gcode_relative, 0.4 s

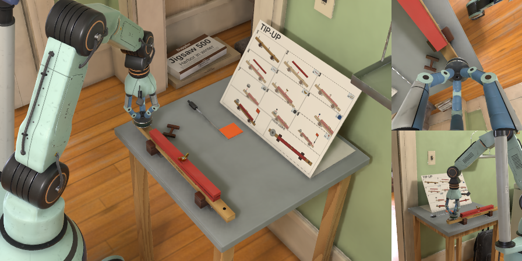R 298 293 96, 1 0 -100, -70 72 -1, 16, tips 0 -14 146, 15 8 146, -14 9 146. Base. Camera 1 -1025 1274, 24 69 -68, 94 -33 0

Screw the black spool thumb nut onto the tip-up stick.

G91 G1 X-0.4 Y0.6 Z0.3 A0.2 B0.2 C-46.9 S0.4
M100 (thumb) 0.0 1.8 -0.7
M100 (index) -1.8 0.4 0.1
M100 (middle) 0.8 -2.2 -0.2
